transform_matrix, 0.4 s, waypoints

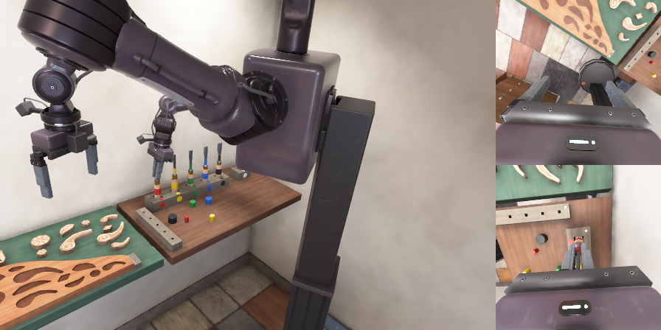R 571 -197 146, 9 19 -98, 91 -42 0, 11. L 426 307 400, 0 0 -100, 0 -100 0, 110. Base. Camera -122 764 765, 28 -86 -43, -93 -36 9
right matrix: 0.412 0.907 0.086 0.571 0.888 -0.421 0.187 -0.197 0.206 -0.001 -0.979 0.146; gripper: 0.011
left matrix: 1.000 0.000 -0.002 0.426 0.000 -1.000 0.000 0.307 -0.002 0.000 -1.000 0.400; gripper: 0.110
base: 0.000 0.000 0.000

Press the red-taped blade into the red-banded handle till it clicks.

right matrix: 0.411 0.908 0.086 0.569 0.888 -0.420 0.186 -0.196 0.205 0.000 -0.979 0.131; gripper: 0.000
left matrix: 1.000 0.000 -0.001 0.426 0.000 -1.000 0.000 0.308 -0.001 0.000 -1.000 0.400
